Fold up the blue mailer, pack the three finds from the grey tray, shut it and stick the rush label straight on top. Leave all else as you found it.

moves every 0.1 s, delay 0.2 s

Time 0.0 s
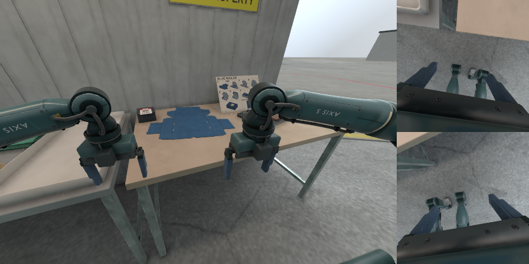C529 R535572319500600501598500522110e607528301 L446574314500600499597500523110e386530270 E487530

hold
R500498500 L500498500
R500493500e500493500 L500493500e500493500
R500487500e500486500 L500487500e500486500
R500481500e500481500 L500481500e500481500
R500477500e500479500 L500477500e500479500
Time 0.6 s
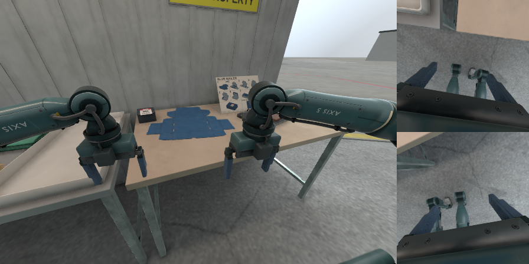C529 R535571319500600501598500522110e607529301 L446574314500600499597500523110e386531270 E487530

R500475500e500478500 L500475500e501477500
R500477500e500479500 L500477500e500479500
R500480500e500480500 L500480500e500480500
R500481500e500480500 L500481500e500480500
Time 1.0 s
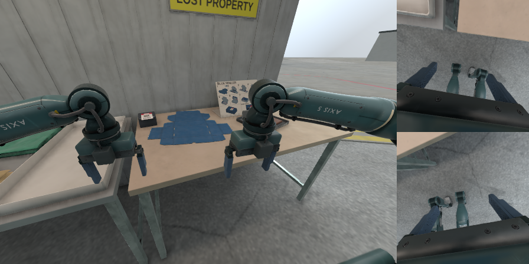C529 R535570319500600501598500522110e607528301 L446573314500600499597500523110e386529270 E487530

R500480500e500480500 L500480500e500480500
R500479500e500480500 L500480500e500480500
R500480500e500480500 L500480500e500480500
R500481500e500480500 L500481500e500480500
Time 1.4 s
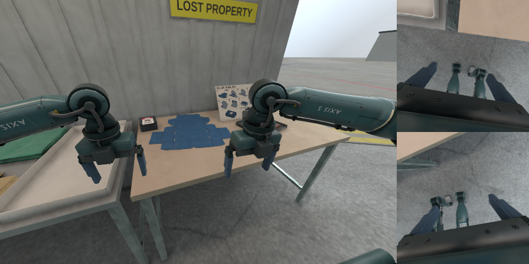C529 R535570319500600501598500522110e607529301 L446573314500600499597500523110e386530270 E487530

R500481500e500480500 L500480500e500480500
R500481500e500480500 L500481500e500481500
R500480500e500480500 L500480500e500480500
R500481500e500480500 L500481500e500480500
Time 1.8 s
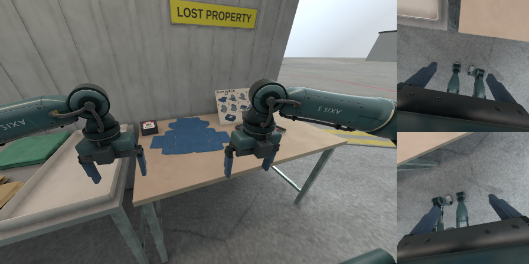C529 R535570319500600501598500522110e607529301 L446573314500600499597500523110e386530270 E487530

R500485500e500482500 L500485500e500482500
R500491500e501487500 L500491500e499488500
hold
hold
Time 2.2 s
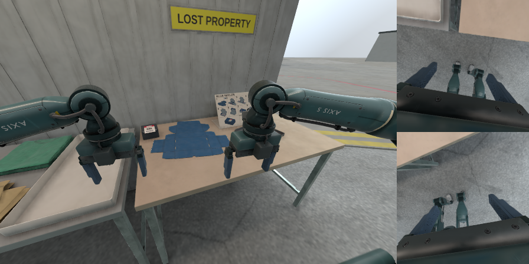C529 R535571319500600501598500522110e607528301 L446574314500600499597500523110e386530270 E487530

hold
hold
hold
hold
L503500499500499499500
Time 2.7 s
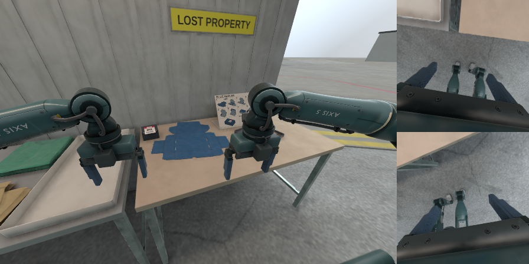C529 R535572319500600501598500522110e607528301 L446575314500600499597500523110e386530270 E487530

L507501498499498496500
L511502497498496493500
L516501496497493491500e499500499
L522501494496491488500e499498498
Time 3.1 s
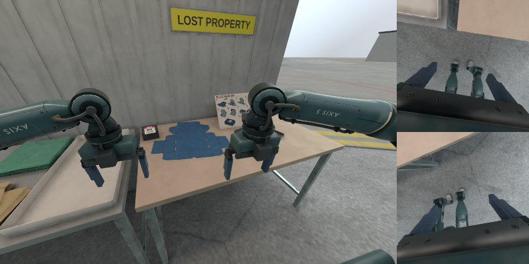C529 R535572319500600501598500522110e607528301 L448575314504600498597497525110e386531271 E487530

L527500492495489485500e498502498
L531497491493487482500e497506498
L535494490490484480500e497506498
L538490490488481478500e497505497
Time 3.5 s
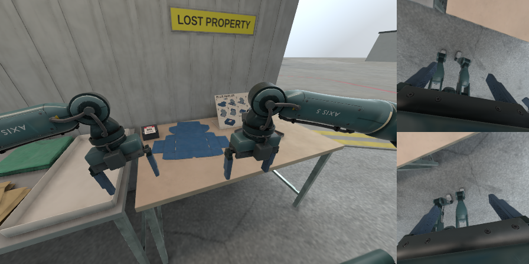C529 R535572319500600501598500522110e607528301 L458575311524597494589481540110e386531270 E487530

L540484491485479476500e496505496
L540478493481477474500e496505496
L539472496477474473500e496506496
L537466500472472472500e496508496
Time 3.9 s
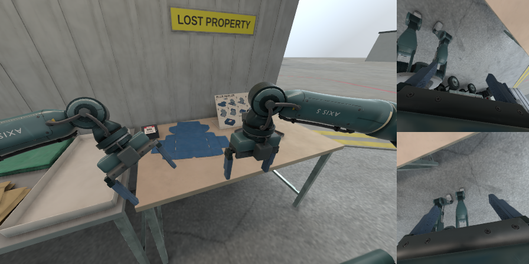C529 R535572319500600501598500522110e607528301 L475569307557581488563465569110e384533269 E487530

L532461506468471472500e496508496
L525458513464470471500e494510494
L518458521460470470500e494511494
L509460529457470470500e495510494
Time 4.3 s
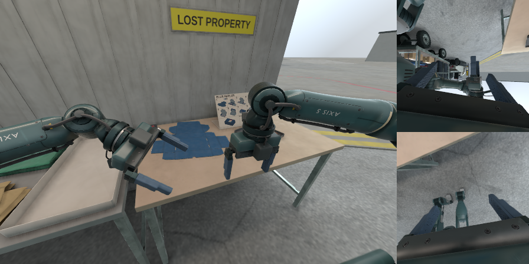C529 R535572319500600501598500522110e607528301 L490554308589545493515487598110e383536267 E487530

Re500503500 L499464537453470470500e495509494
L489472543450470470500e495508493
L480483547448471469500e495510494
L472496548447472468500
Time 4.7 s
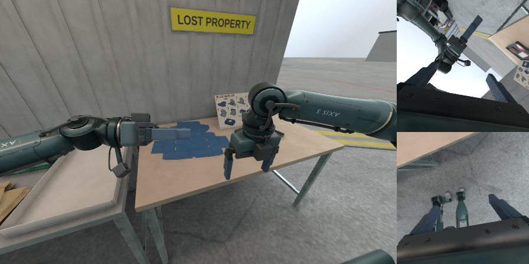C529 R535572319500600501598500522110e607528301 L492537322598505521480555581110e380540265 E487530

L465509548446471467500
L461523543446471467500
L458536536446471468500
L457547526448471469500
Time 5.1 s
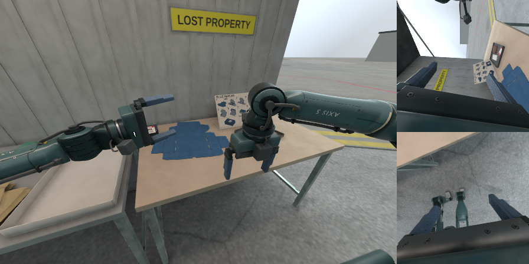C529 R535572319500600501598500522110e607528301 L479538343578496562500600507110e378544262 E487530

L458557514449470471500
L460562502451470474500e497506494
L463564490454470477500e497503494
L467563479456470480500
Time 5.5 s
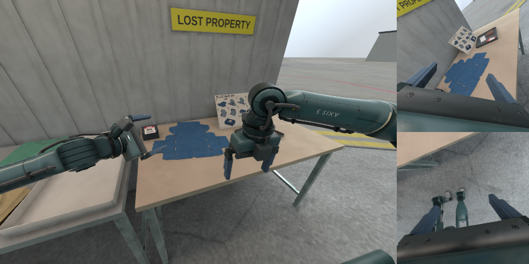C529 R535572319500600501598500522110e607528301 L461560352548526584553567448110e377548259 E487530

L471561470458470483500
L475554462461471487500
L479548457463473490500
L482540454466475493500
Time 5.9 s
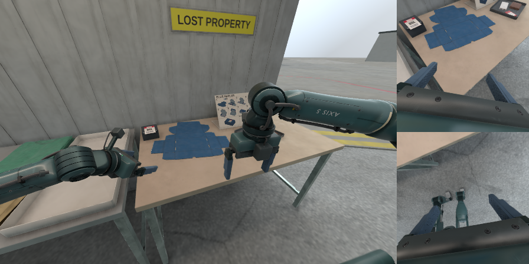C529 R535572319500600501598500522110e607528301 L447587341526567569589511456110e375550256 E487530

L485533453469477496500
L487525455473480498500
L489519459476483499500
L491514463479486500500
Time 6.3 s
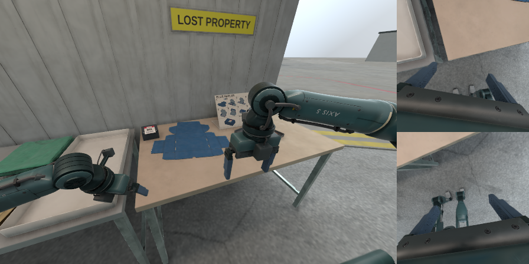C529 R535572319500600501598500522110e607528301 L440603321514592536599488492110e375552254 E487530

L493510468483488501500
L494506474486491502500
L495504480489493502500
L497502487493495501500
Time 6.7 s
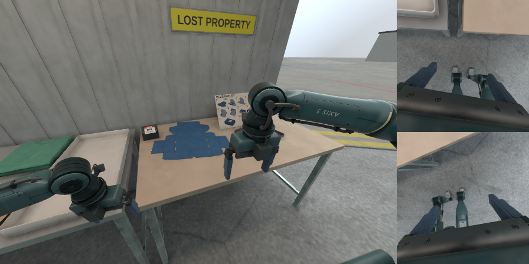C529 R535572319500600501598500522110e607528301 L436609305509599511598490517110e374553252 E487530

L499501493496498501500
hold
L500500500500500500500
hold
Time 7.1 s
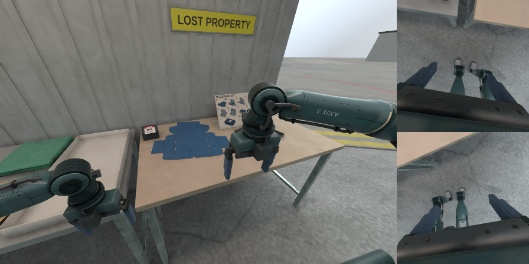C529 R535572319500600501598500522110e607528301 L435610300507600501597493523110e374553252 E487530

hold
hold
R499500499499500501500
R496501497498501502500
R492502494496503504500
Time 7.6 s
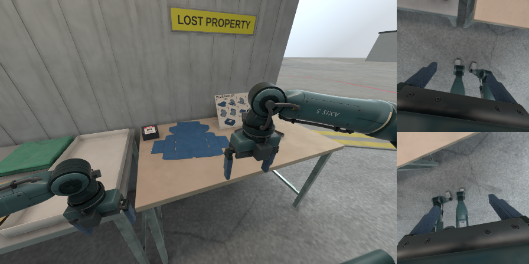C529 R535572319500600500598500522110e607528301 L435610300507600502597493523110e374553252 E487530

R487503490493504507500
R483503487491505509500e501502500
R480502484488507511500e500503500
R476499482486509513500e500504500
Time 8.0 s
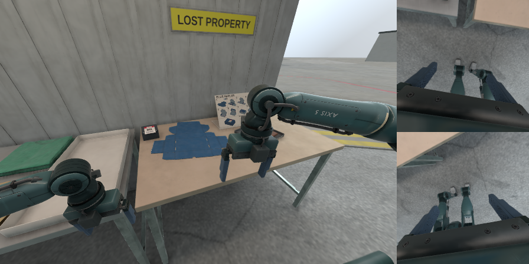C529 R531573316492599493598509518110e607529301 L435610300507600502597493523110e374553252 E487530

R472497480483511514500e502506500
R469493479481513515500e500507501
R467488480478515516500e502509500
R465482483475518517500e501509500
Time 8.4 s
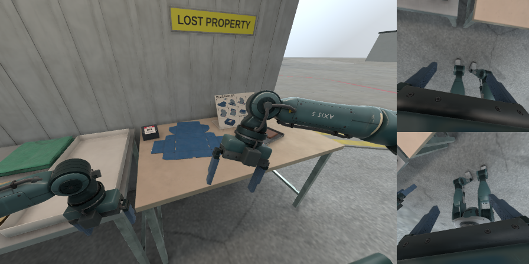C529 R520572308471592473595530499110e607531301 L435610300507600502597493523110e374553252 E487530

R464477487471520516500e502508500
R464471493468522516500e501508500
R464467501465525516500e502510499
R467465511462528514500
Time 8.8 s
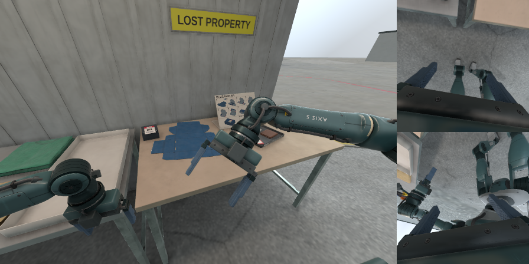C529 R504564301440566454580543458110e607535302 L435610300507600502597493523110e374553252 E487530

R471464523459529513500
R475466536456530512500e501512499
R481473548453531510500e502511499
R488483558449532508500e503511498
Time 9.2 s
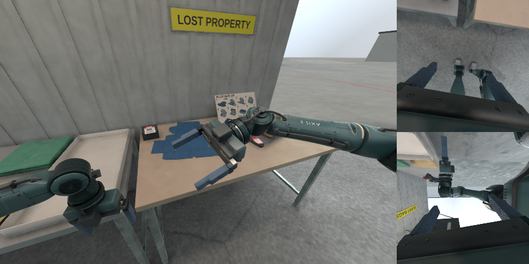C529 R490548308411523460544516412110e608539302 L435609300507600502597493523110e374553252 E487530

R496494566444533507500e502511498
R504509570441533506500
R511525569440533504500
R518541563439532504500
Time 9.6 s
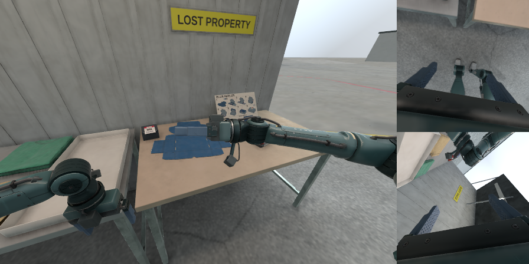C529 R486542334400495502501445417110e609543301 L435609300507600502597493523110e374553252 E487530

R524556553437532504500
R528567539437532503500
R529571522438531502500
R527568505440531503500
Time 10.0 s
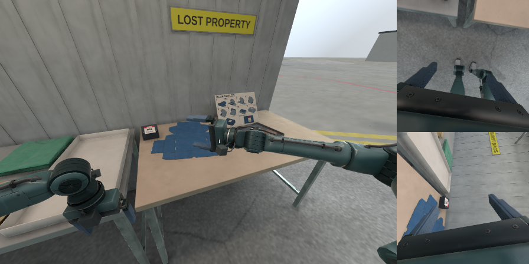C529 R495562359413514547485401501110e609548300 L435609300507600502597493523110e374553252 E487530

R523557491446530503500
R518545482453528503500
R514534479459527502500
R513527477464527501500
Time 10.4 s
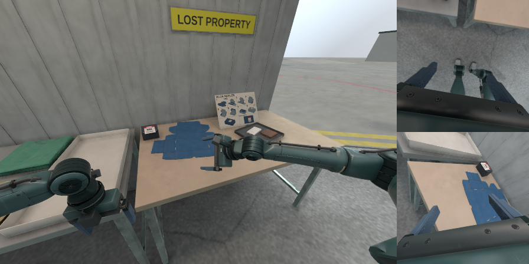C529 R506589360434555551509438578110e609551300 L435609300507600502597493523110e374553252 E487530

R513523475467526500500e495500504
R513520474470526499500e496498504
R513517474473525497500
R514515473476524495500
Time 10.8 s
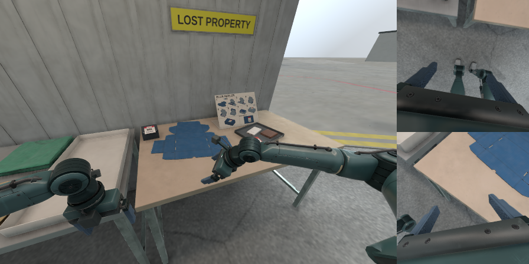C529 R511601350451579538545485588110e608553301 L435609300507600502597493523110e374553252 E487530

R514511474478523494500
R514509475481522494500
R514507476483520493500
R513505478485518493500
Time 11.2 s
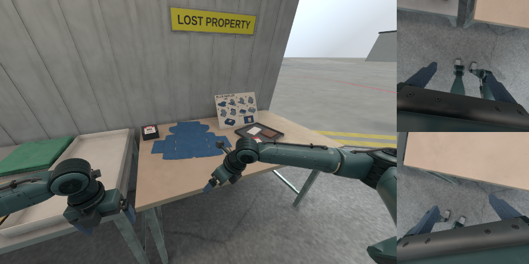C529 R517607339468592522574510567110e606553303 L435609300507600502597493523110e374553252 E487530

R512503480488517493500
R512502482490515493500
R510502484491513493500
R509501487493510494500
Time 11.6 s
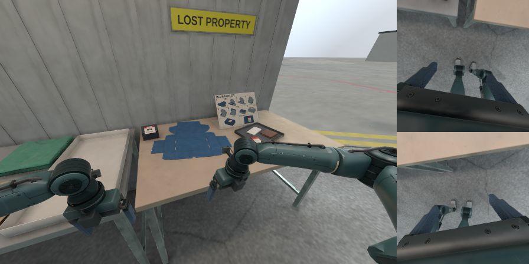C529 R523609329482598508590513542110e605553304 L435609300507600502597493523110e374553252 E487530

R508500489494508495500
R506500492496507496500
R503500495497505497500
R502500497
